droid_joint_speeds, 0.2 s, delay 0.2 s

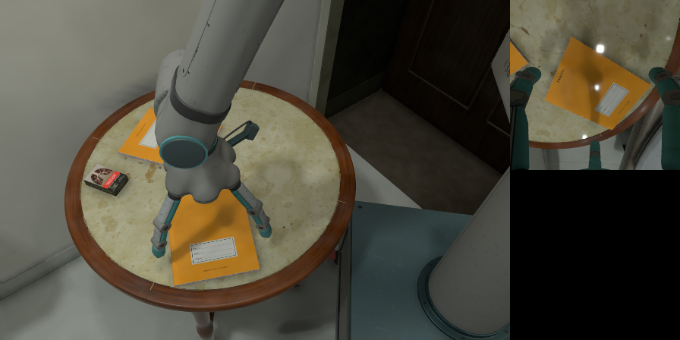R joints -12 48 24 84 0 24 -99, 549 41 573, 0 0 -100, -35 94 0, 184, tips 0 -106 179, 91 53 179, -91 53 179. Camera 404 434 1198, 10 -62 -77, -99 -15 0

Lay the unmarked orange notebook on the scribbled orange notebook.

[0.00, 0.06, 0.00, -0.05, 0.00, -0.01, 0.00, 0.00, 0.000, 0.000, 0.000, 0.000, 0.000, 0.000, 0.000, 0.000, 0.000]
